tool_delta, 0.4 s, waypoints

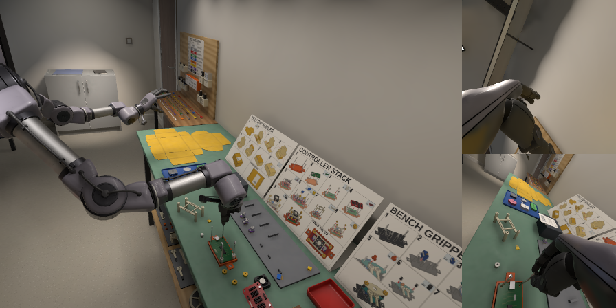R 22 624 746, -2 100 1, 9 -1 100, 3, tips 15 36 124, 21 56 126, 5 53 125, -12 42 56, -28 40 51. L -343 438 1495, 62 23 75, -35 94 0, 96, tips 15 12 123, 26 -105 124, 5 -106 125, -16 -106 122, -40 -102 103. Base. Camera 727, 3 44 90, 100 -7 0

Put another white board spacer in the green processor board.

R500501505499501500497t501509497i499494498m500496498r500500500l500499501 L500500500t500500500i500500500m500500500 B500500500
